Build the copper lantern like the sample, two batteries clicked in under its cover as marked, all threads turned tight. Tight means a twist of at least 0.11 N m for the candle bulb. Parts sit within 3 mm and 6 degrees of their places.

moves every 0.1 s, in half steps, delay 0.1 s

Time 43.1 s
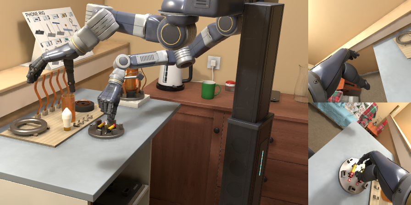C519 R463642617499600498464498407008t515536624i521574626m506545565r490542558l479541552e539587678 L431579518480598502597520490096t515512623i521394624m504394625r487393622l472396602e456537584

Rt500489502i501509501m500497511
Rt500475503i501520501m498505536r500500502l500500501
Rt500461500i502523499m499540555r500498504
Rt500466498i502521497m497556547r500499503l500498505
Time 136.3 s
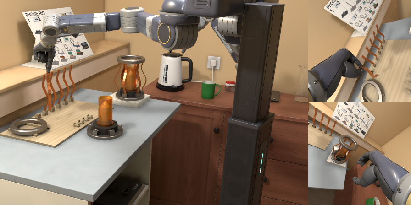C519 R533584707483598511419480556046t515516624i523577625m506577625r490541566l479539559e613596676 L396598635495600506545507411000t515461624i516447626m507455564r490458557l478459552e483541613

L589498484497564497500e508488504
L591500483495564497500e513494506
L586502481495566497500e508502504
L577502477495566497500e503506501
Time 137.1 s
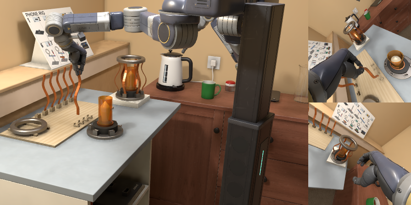C519 R533584707483598511419480556046t515516624i523577625m506577625r490541566l479539559e613596676 L429598628501600503449503414000t515461624i516447626m507455564r490458558l478459552e486541614

L533500466501568497500e481470487
L529498466499568498500e486468488
L526500469499566498500e486468488
L524504469501560497500e488470489
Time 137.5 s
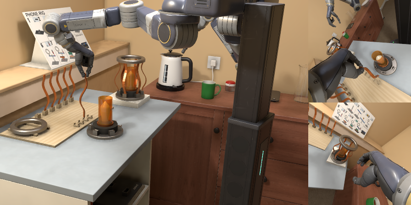C519 R533584707483598511419480556046t515516624i523577625m506577625r490541566l479539559e613596676 L436598621504600503413505451000t515461624i516447626m507455564r490457558l478459552e483535612

L519508475502550499500e494478494
L517512480500542500500e497488497
L512512486499530498500
L509512489499518498500
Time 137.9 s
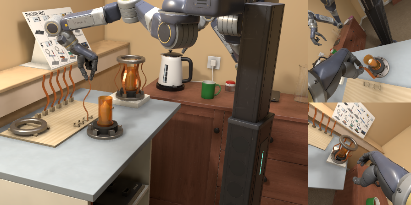C519 R533584707483598511419480556046t515516624i523577625m506577625r490541566l479539559e613596675 L440600617505600503401506486000t515461624i516447626m507455564r490457558l478459552e482530611

L504512492498510501500e497502499
L501508496
L501502496
hold
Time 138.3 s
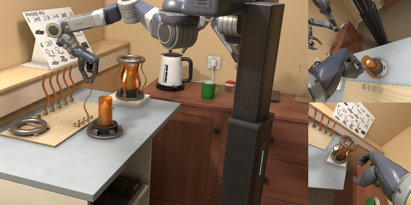C519 R533584707483598511419480556046t515516624i523577625m506577625r490541566l479539559e613596676 L441602616506600501400506492000t515461624i516447626m507455564r490457558l478459552e482530611

hold
hold
hold
hold
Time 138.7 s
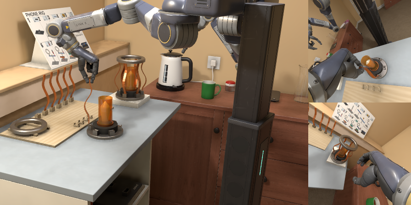C519 R533584707483598511419480556046t515516624i523577625m506577625r490541566l479539559e613596676 L441602616506600501401506492000t515461624i516447626m507455564r490457558l478459552e482531611

hold
hold
L501500497
L503500497e494492496
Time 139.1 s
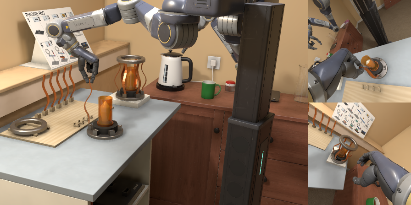C519 R533584707483598511419480556046t515516624i523577625m506577625r490541566l479539559e613596676 L441602616506600501401506492000t515461624i516447626m507455564r490457558l478459552e482531611

L505502496e494486494
L504502494e496488495
L504500494
L504500494
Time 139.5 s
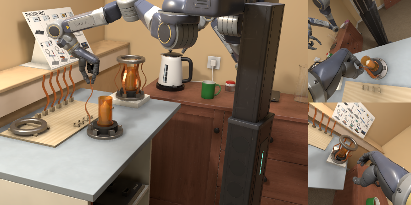C519 R533584707483598511419480556046t515516624i523577625m506577625r490541566l479539559e613596676 L442603615506600501401506492000t515461624i516447626m507455564r490457558l478459552e482528611

L505502496
hold
hold
hold
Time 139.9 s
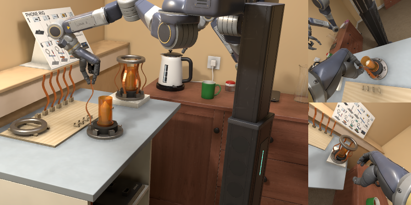C519 R533584707483598511419480556046t515516624i523577625m506577625r490541566l479539559e613596676 L443603615506600501401506492000t515461624i516447626m507455564r490457558l478459552e482528611

hold
hold
hold
L501498496
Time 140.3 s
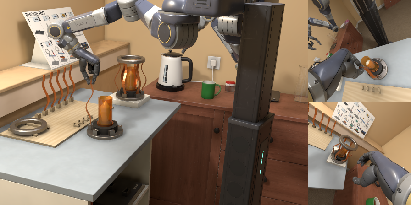C519 R533584707483598511419480556046t515516624i523577625m506577625r490541566l479539559e613596676 L443603615506600501401506492000t515461624i516447626m507455564r490457558l478459552e482528611

hold
hold
hold
hold
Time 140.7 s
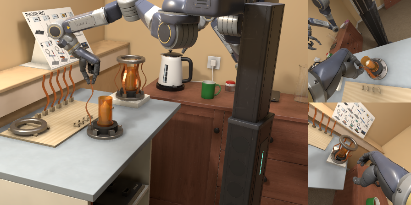C519 R533584707483598511419480556046t515516624i523577625m506577625r490541566l479539559e613596676 L442603615506600501401506492000t515461624i516447626m507455564r490457558l478459552e482528611

hold
hold
L499500498
hold
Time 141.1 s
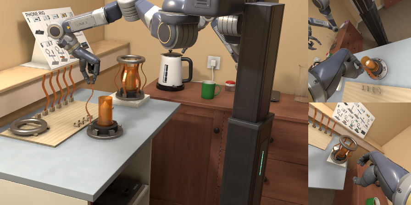C519 R533584707483598511419480556046t515516624i523577625m506577625r490541566l479539559e613596676 L442603615506600501401506492000t515461624i516447626m507455564r490457558l478459552e482528611

L499502496
hold
L499502498
L499502498
